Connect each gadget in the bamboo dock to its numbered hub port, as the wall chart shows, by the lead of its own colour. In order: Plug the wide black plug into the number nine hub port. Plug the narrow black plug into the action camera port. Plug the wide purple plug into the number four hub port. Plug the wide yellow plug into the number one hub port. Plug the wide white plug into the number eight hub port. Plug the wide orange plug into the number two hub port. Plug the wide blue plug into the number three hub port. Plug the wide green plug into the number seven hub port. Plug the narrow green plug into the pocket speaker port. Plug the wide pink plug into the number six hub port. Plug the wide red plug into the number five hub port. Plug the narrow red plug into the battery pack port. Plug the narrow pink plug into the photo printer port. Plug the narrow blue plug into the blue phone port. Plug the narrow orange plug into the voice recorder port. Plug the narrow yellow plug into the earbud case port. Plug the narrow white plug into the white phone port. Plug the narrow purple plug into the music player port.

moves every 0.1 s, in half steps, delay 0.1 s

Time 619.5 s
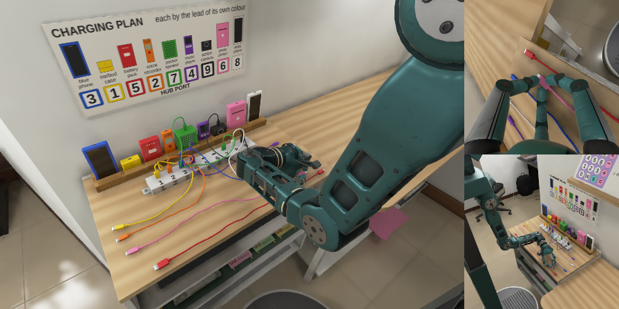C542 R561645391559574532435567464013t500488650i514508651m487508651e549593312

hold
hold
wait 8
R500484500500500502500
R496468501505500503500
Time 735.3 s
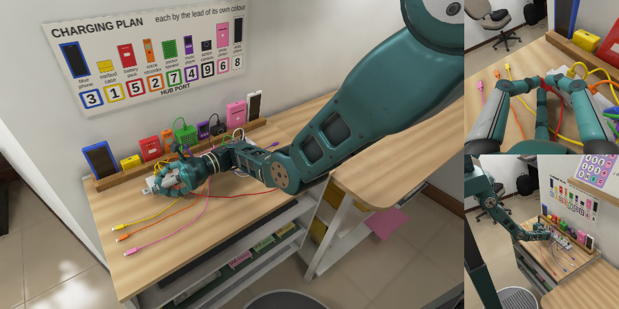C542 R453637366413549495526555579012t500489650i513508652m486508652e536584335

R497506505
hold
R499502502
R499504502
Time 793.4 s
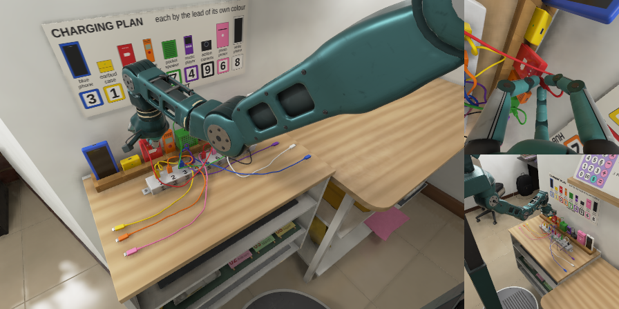C542 R439617401463576553457435563011t500487652i512507653m488507653e505566342

R500506500m506497497
R500510500i494496497
R500512500
R500508502
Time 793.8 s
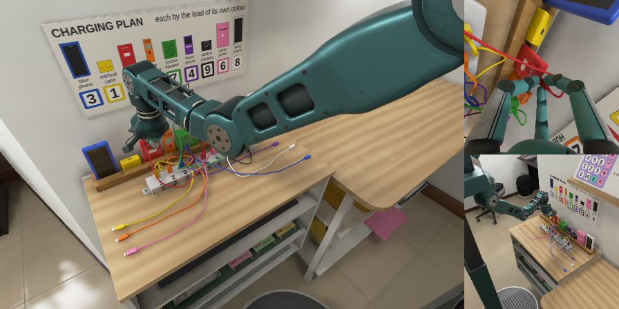C542 R439619401463576553457435563010t500488652i512507653m488507652e505566342

R500508502m507496498
R500510502t500498501
Ri493496496
Rt500497502m507496497
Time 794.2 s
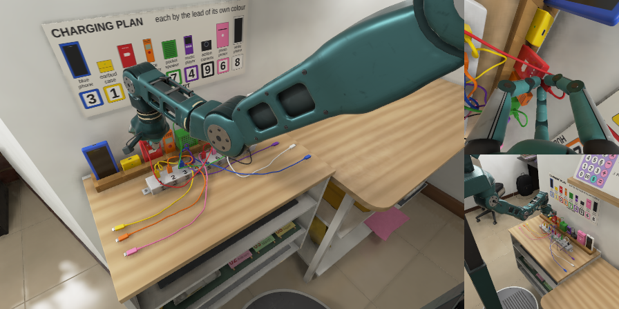C542 R439619401463576553457435563009t500489651i512507653m488507653e505566342

Rt500496502
Rm507496496
Rt500495502
Rt500494502
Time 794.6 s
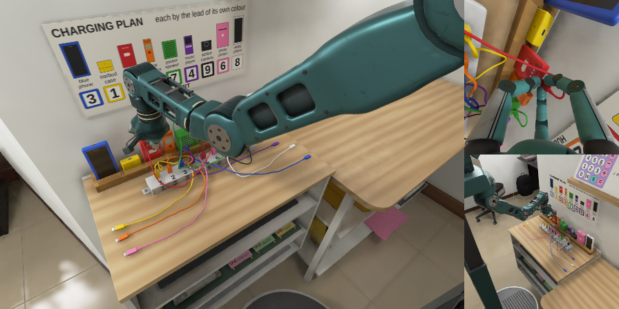C542 R439619401463576553457435563009t500489652i512507653m488507653e505566342

Ri492496496m508496496
Rt500493503
hold
Rt500490503i495497496m505497496
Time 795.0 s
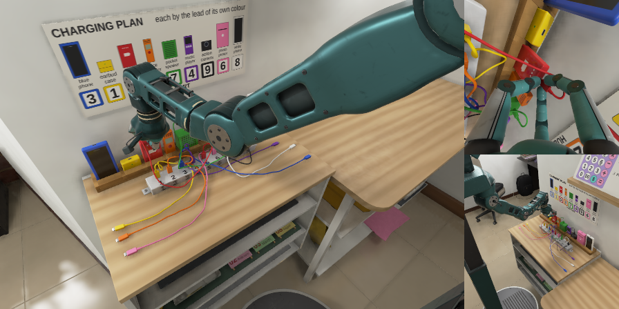C542 R439619401463576553457435563009t500489651i512507653m488507653e505566342

R500506500t500487503i496498496m503498496
R500504500t500486503i497498496
R502502500500500500500t500486504i497498497m503499497
R501502498t500487504i498499498m502499498
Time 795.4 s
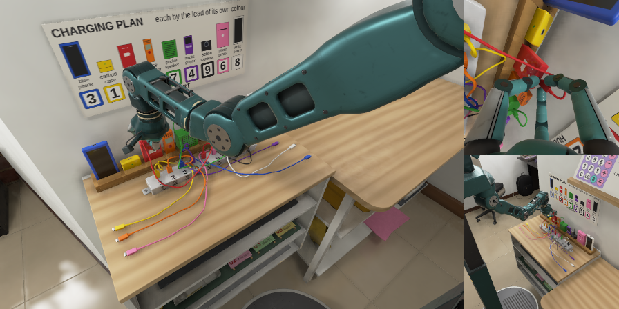C542 R439618402463576553457435563013t500485651i512507651m487507651e505566342

R501504498t500488504m502499499
R500504500497500497500i498499499
R500500500t500489504i499499500m501499500
R500496500
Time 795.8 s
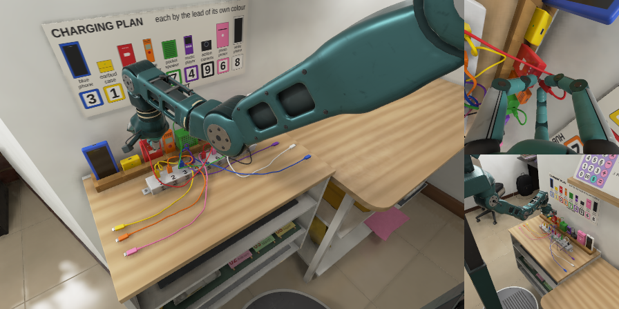C542 R439618401463576553457436563016t500481652i513507651m487508651e505566342

R500492500i499500500m501500500
R500488500t500493503m500500501
R500486502t500502500i500500501
R500488502t500508498
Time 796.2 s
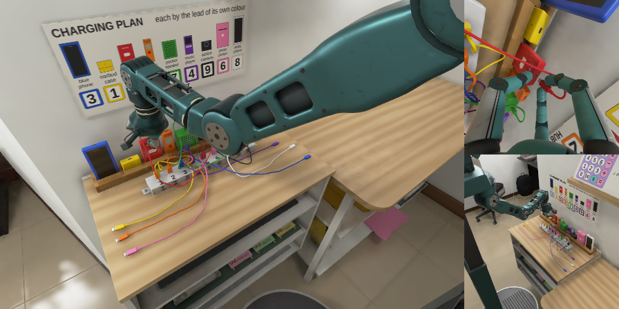C542 R439615401464577553456436563023t500472656i513508651m486508652e505566342

R499492502t500509497
Rt500506498i501500500
R500500500m499500500
hold
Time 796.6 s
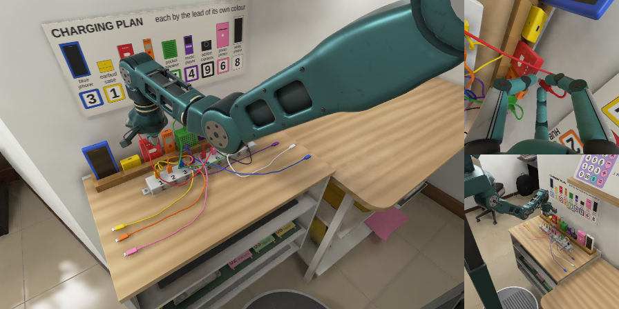C542 R439614402464577553457436563017t500482653i514508652m486508652e504565343

hold
hold
hold
hold
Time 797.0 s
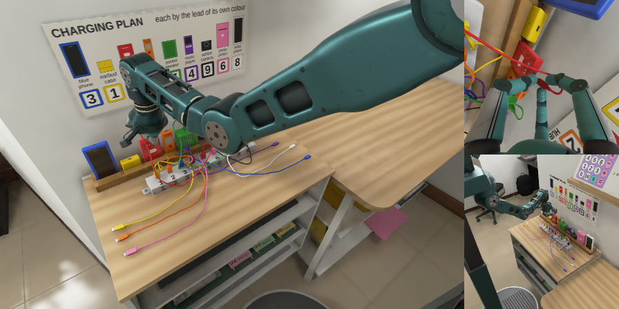C542 R439614402464577553457436563018t500482653i515508652m485508652e504565342

hold
hold
hold
R498502499
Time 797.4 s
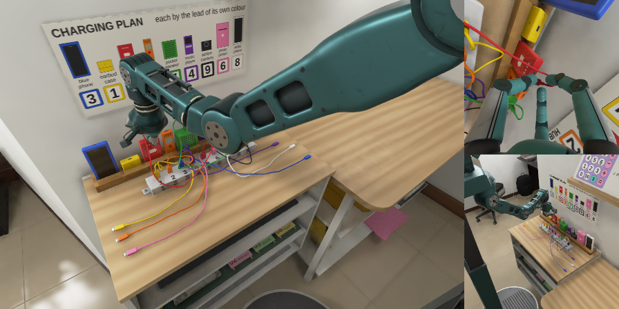C542 R439614402464577553457436563018t500482653i515508652m485508652e504565342

R495504497
R493504498498500499500
R493506498497500497500
R496506499497500497500
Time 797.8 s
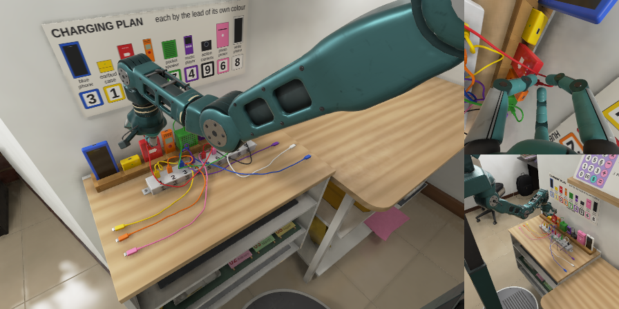C542 R438615401464578552456437564018t500482653i515508652m485508652e504564343

R500506500497500497500
R502506501496500499500
R502504501496500499500
R503502503495500497500
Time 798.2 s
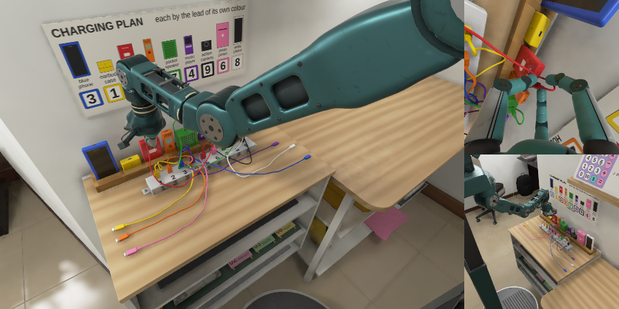C542 R438617401466580550455440566018t500482653i515508652m485508652e502562344

R505504503
R505506503498500499500
R504504501498500499500
hold
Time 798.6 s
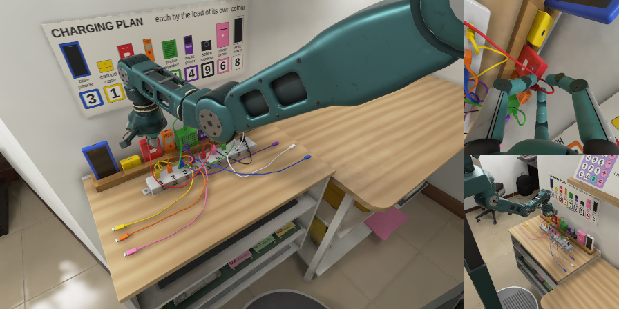C542 R439618402467581548454442567018t500482653i515508652m485508652e502561345

R502500500
hold
hold
hold
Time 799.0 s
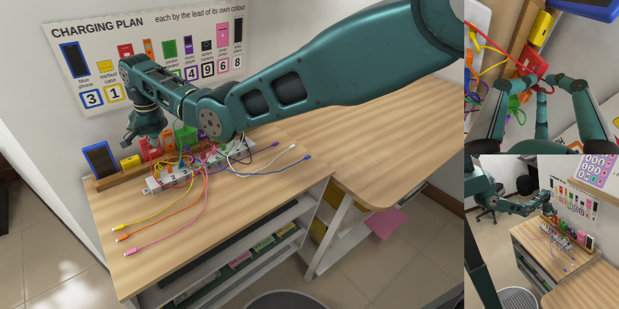C542 R439618402467582548454442567018t500482653i515508652m485508652e502561345

Rt500501500
Rt500505500i496498500m504498500
Rt500505500
Rt500506500m504498500
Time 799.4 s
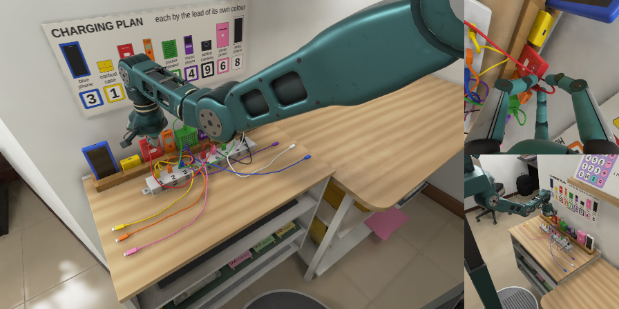C542 R439618402467582548454442567014t500485653i513508652m487508652e502561345

Rt500506500i496498500m504498500
Rt500500499i496498500m500500499
Rt500499499i496498500m500500499
Ri496498500m500500499
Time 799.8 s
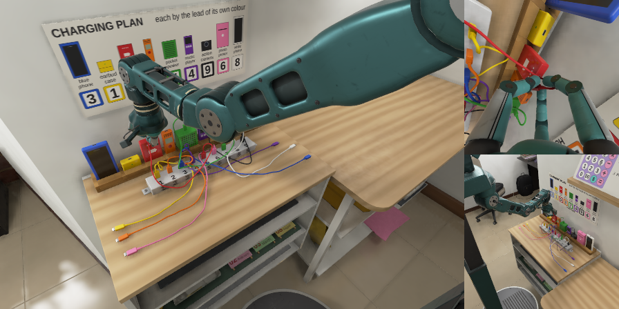C542 R439618402467582548454442567008t500487653i508505652m488507652e502561345

Ri496498500
Ri496497500
Ri495497500
Ri495497500
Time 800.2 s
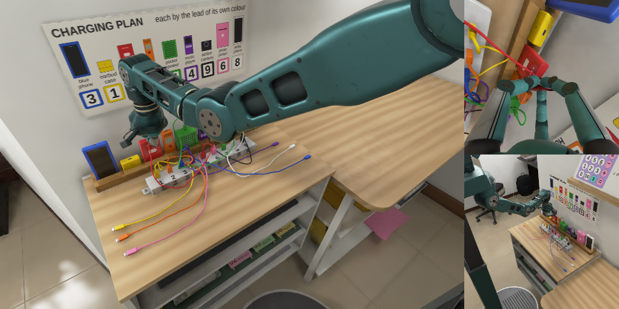C542 R439618402467582548454442567006t500487652i505503653m488507652e502561345

Rt500503499i497498498m503498499
Rt500507498i494496495m508496497
Rt500507497i493496494m509495496
hold
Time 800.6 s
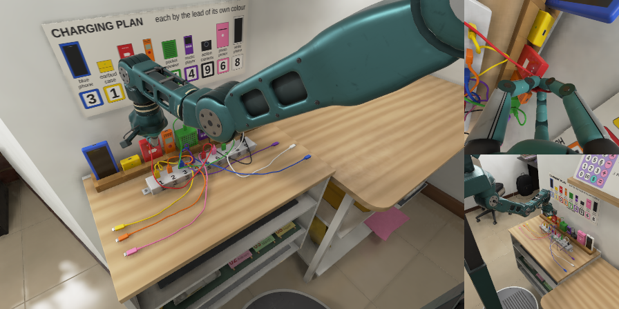C542 R439618402467582548454442567000t500489652i501500651m490506652e502561345

Rt500505498
Rt500506497i493496496m507496496
Rt500504501i499500502m503498501
hold
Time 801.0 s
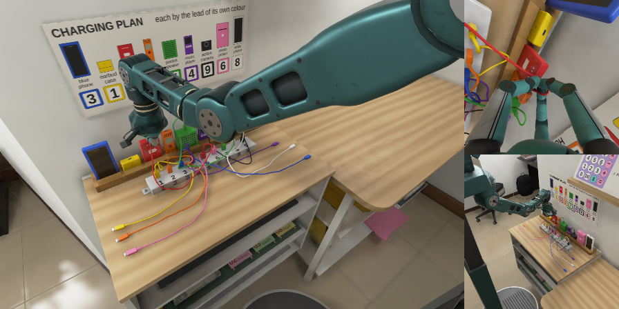C542 R439618402467582548454442567000t500489652i502501651m490506652e502561345

Rt500505500
Rt500508499m506496499
Rt500509498m508496498
Rt500510498
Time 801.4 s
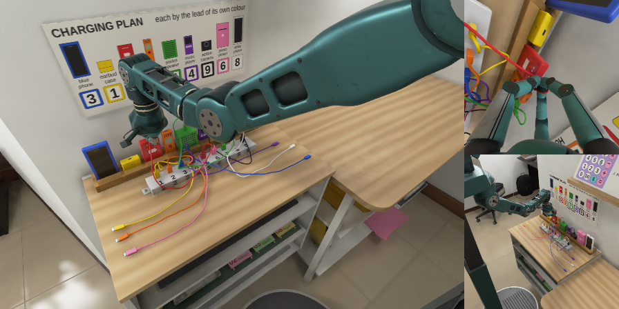C542 R439617402467582548454442567000t500490655i503502654m491505655e502561345

Rt500508497
Rt500510495i491495495m509495495
Rt500513493i487492492m514492492
R503498495500502500500t500516492i484491489m517490490
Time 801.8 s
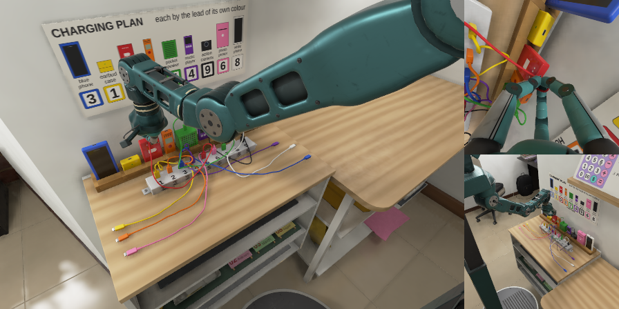C542 R439617402467582548454442567000t500492655i504503655m492505655e502561345

R505494486498504500500m516491490
R508492475494508501500t500515492
R510494465492514502500
R508496457490522501500
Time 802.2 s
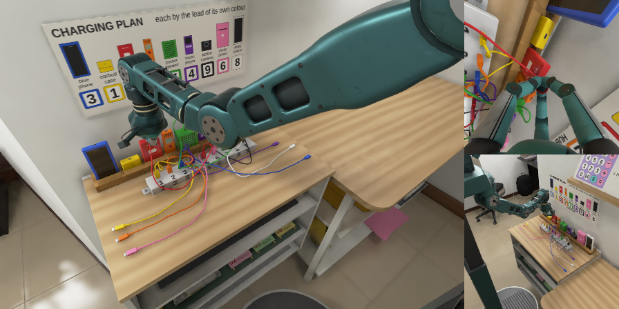C542 R441616397470583547459444572000t500492655i504503655m493504654e504564343

R504496450486528502500
R499498449484530502500
R496500452482530503500
R494498454482530503500
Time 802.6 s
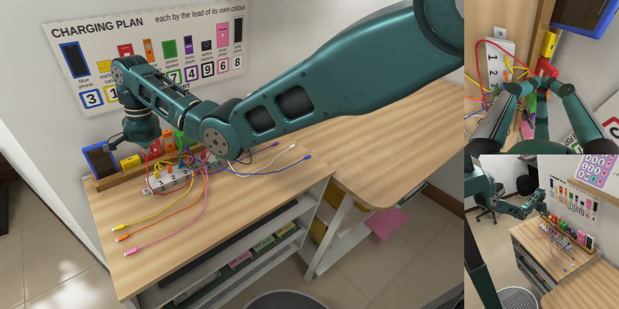C542 R441616387477587544475452584000t500492655i504503655m493504654e504566340

R492500454482530503500
R492502454482530501500
R491502455482530501500
R487502456482530501500
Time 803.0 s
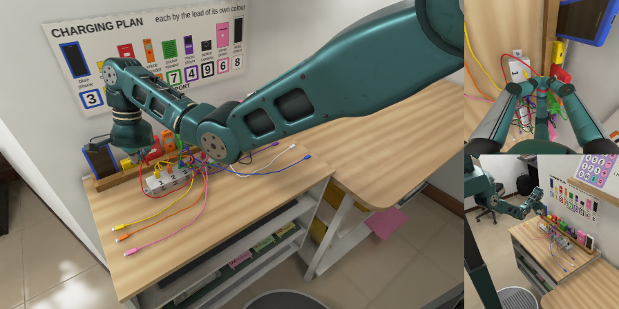C542 R440616376486592536496463593000t500492655i504503655m493504654e503567337

R487504458481530499500
R486504460481528499500
R482504461479528499500
R480508462479528499500
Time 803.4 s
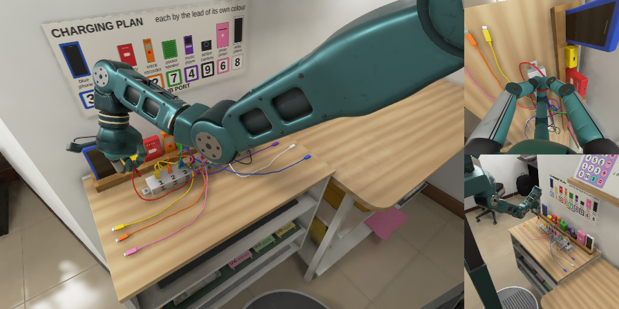C542 R437617367493597525517477596000t500492655i504503655m493504654e501565336

R478508462479528499500
R476508463481528499500
R473510466481528499500
R472510472484524500500
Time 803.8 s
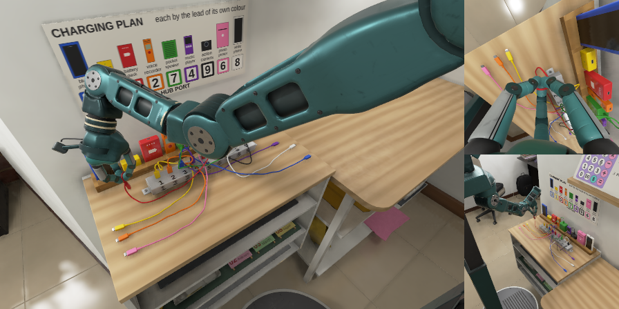C542 R432619358499599511537490592000t500492655i505503655m493504654e497563336

R476510477485520500500
R481508482490514501500
R484506487492510502500
R490504494496506501500
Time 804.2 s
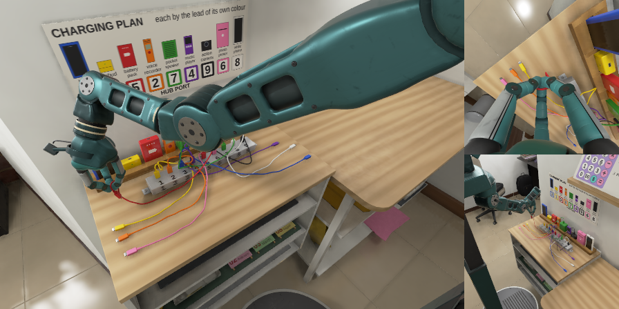C542 R427621353500600501549499587000t500493655i505503655m493504654e494559337

hold
hold
hold
R500502500
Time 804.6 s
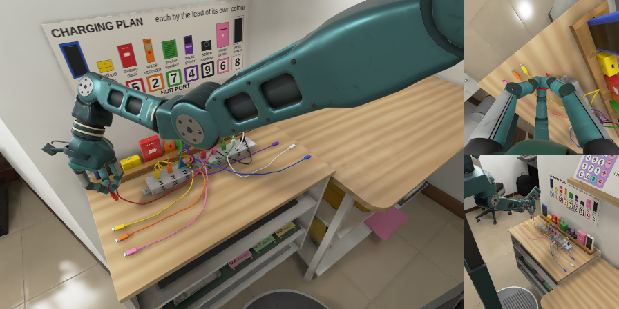C542 R426621353500600500551500586000t500493655i505503655m493504654e493558337

R500514500e500514500
R500530500e500532500
R502542500e500542500
R500540500e500540500
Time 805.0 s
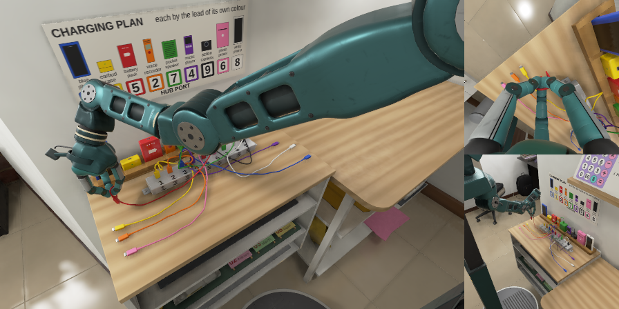C542 R426626353500600500551500586000t500493655i505503655m493504654e493561337

R500530500e500534500
R500514500e498518500
Re498504500
hold
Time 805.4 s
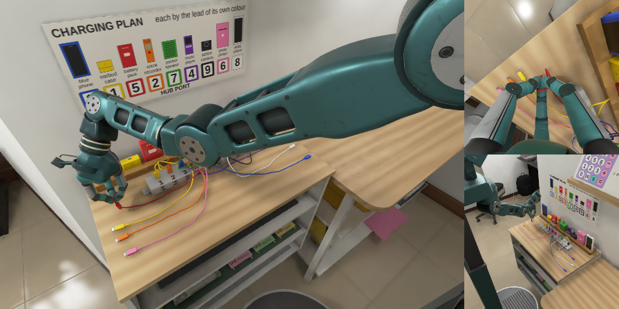C542 R426631353500600500551500586000t500493655i505503655m493504654e493568337

hold
hold
R498494492500502500500
R498486484502506500500
R501480473503512497500
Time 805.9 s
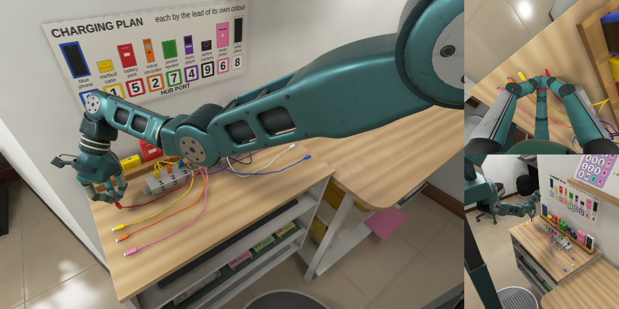C542 R426631352500600500551500586000t500492655i505503655m493504654e493568336

R507478463501516498500
R515480453501522498500
R523484445501526498500
R529490443502528500500
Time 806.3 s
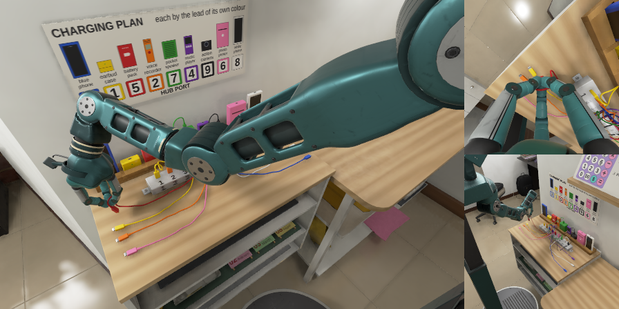C542 R427626344502600502562498579000t500492655i505503655m493504654e497575330

R533494442502528500500
R533500444500528500500
R536506445500526500500
R538514447498526500500
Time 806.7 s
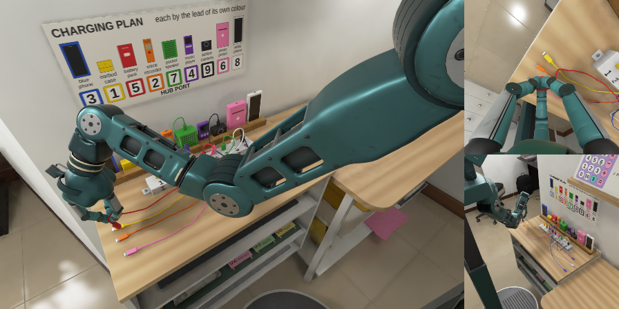C542 R434625332502600502577497564000t500493655i505503655m493504654e506585321

R536518447498526500500
R535522452498524500500
R530524457499520502500
R524526465499516502500
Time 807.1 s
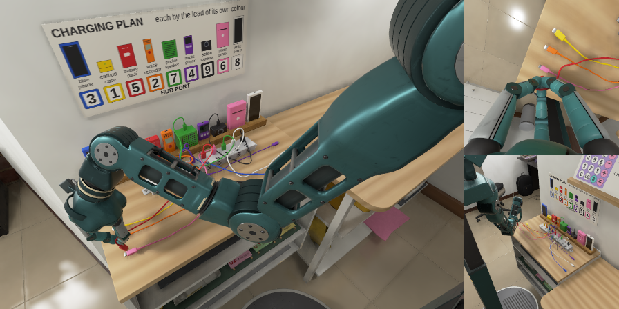C542 R442629321502600501588498548000t500493655i505503655m494504654e517592314

R518526475498512500500
R512520482498508500500
R507514488500506502500
hold
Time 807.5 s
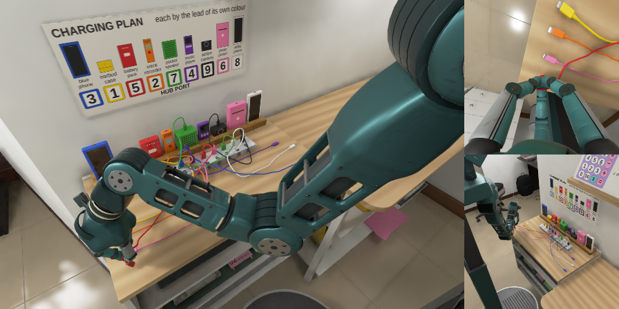C542 R446634314501600500592500539000t500493655i505503655m494504654e524596310

R502502500500500500500
hold
hold
hold
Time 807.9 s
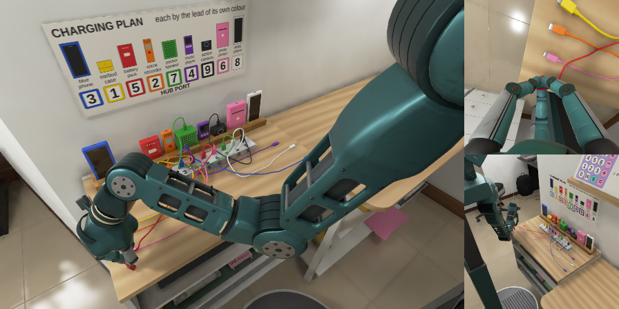C542 R447635314500600500592500538000t500493655i505503655m494504654e525596310

R496508499
R495518495
R495522495
R498522499
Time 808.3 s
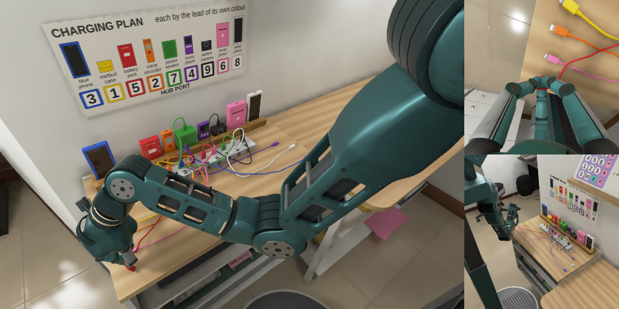C542 R446637313500600500592500538000t500493655i505503655m494504654e525596310

R505522503
R512522507
R515514511t500513493i485491491m513492492
R519512512t500510495i489493494m510494495
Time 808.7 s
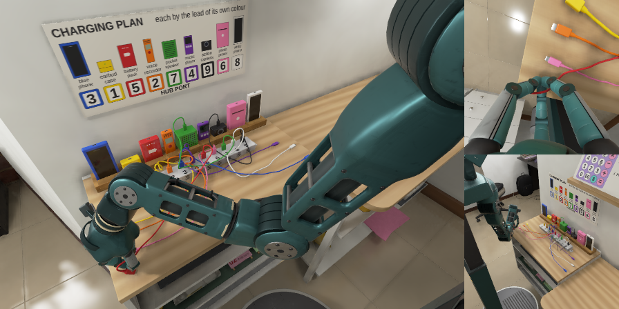C542 R447641314500600500592500538000t500493655i505503655m494504654e527596310

R520512513t500511495i487493493m511494494
R520512513t500512494i486492492m512493493
R520510513t500513493i485491490m513492491
R518506514t500514493i484491490m515492491
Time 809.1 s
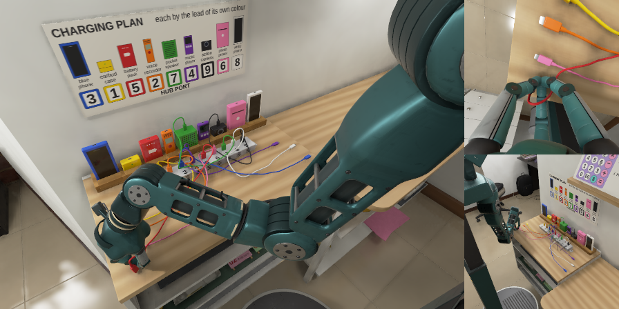C542 R451644317500600500592500538000t500492655i505503655m493504654e532598310

R515504509t500515492i483490489
R510502506
hold
hold
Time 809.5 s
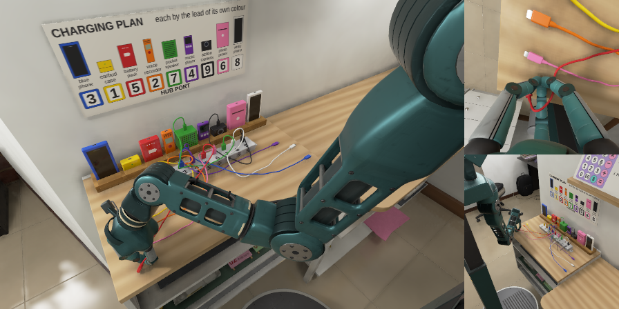C542 R454645319500600500592500538000t500493655i505503655m493504654e534598310

hold
hold
hold
hold
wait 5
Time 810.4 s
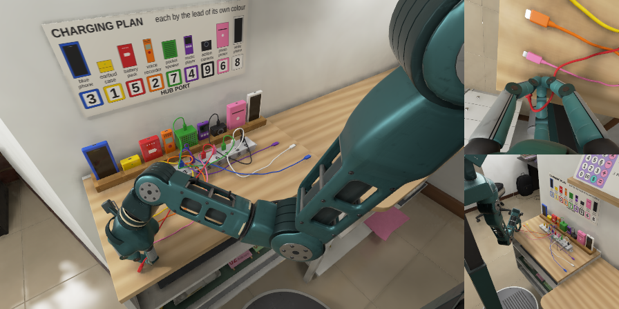C542 R454645319500600500592500538000t500493655i505503655m493504654e534598310

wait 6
R505498503i484491490
R510498508t500505496i493496494m506496495
R513498509t500485499i512507498m488507499
R513496509t500470500i525515499m476514499
R512494507t500470500i524514499m474515500
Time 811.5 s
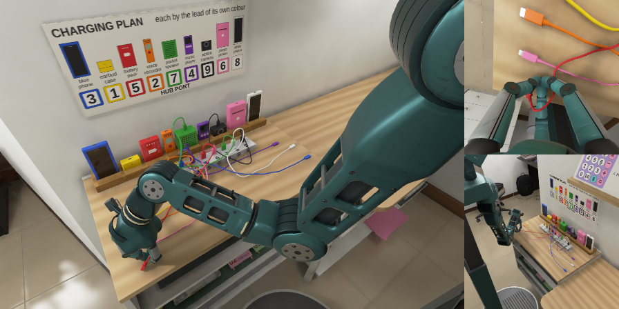C542 R456644320500600500592500538001t500490654i506503654m492504653e535599310

R512494507t500481499i522512500
R512496505t500493498
R512496505
R509496504
